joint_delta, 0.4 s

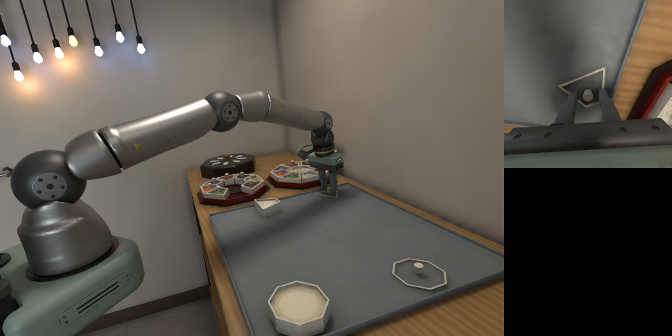R joints 24 73 3 37 -4 65 4, 725 -297 852, 8 -4 -100, 43 90 -1, 34. Torso joints 538. Camera -183 -610 1208, 80 54 -26, 53 -84 -12

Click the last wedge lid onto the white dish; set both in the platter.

R500501500504500495500500
